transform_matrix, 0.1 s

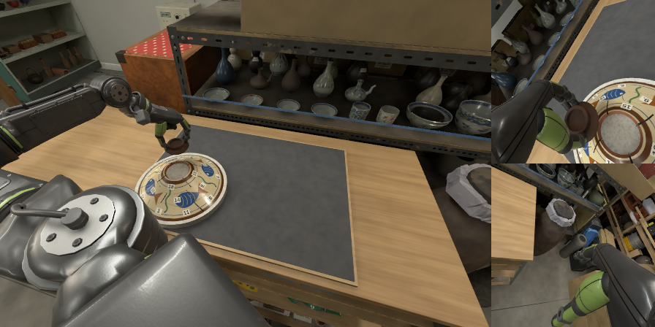R 332 -352 363, 0 0 -100, 100 0 0, 96, tips 15 -12 123, 21 106 124, 4 106 125, -13 107 122, -28 104 102. L 274 570 169, -1 1 -100, -100 3 1, 46, tips 15 -15 124, 24 -75 125, 6 -77 125, -10 -43 56, -22 -42 51. Base. Head 46 46. Camera 76 58 591, 49 50 -72, 71 -70 0
right matrix: 0.000 1.000 -0.001 0.332 1.000 0.000 0.000 -0.352 0.000 -0.001 -1.000 0.363; gripper: 0.096; thumb: 0.015 -0.012 0.123; index: 0.021 0.106 0.124; middle: 0.004 0.106 0.125; ring: -0.013 0.107 0.122; little: -0.028 0.104 0.102
left matrix: -0.032 -0.999 -0.010 0.274 -0.999 0.032 0.010 0.570 -0.010 0.010 -1.000 0.169; gripper: 0.046; thumb: 0.015 -0.015 0.124; index: 0.024 -0.075 0.125; middle: 0.006 -0.077 0.125; ring: -0.010 -0.043 0.056; little: -0.022 -0.042 0.051
base: 0.000 0.000 0.000
head: 0.795 0.800

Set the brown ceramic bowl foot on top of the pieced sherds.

right matrix: 0.000 1.000 -0.002 0.331 1.000 0.000 0.001 -0.353 0.001 -0.002 -1.000 0.363
left matrix: -0.123 -0.992 -0.016 0.244 -0.992 0.123 -0.001 0.536 0.003 0.015 -1.000 0.159; gripper: 0.031; thumb: 0.016 -0.027 0.123; index: 0.024 -0.069 0.124; middle: 0.006 -0.071 0.124; little: -0.021 -0.041 0.051
head: 0.793 0.800
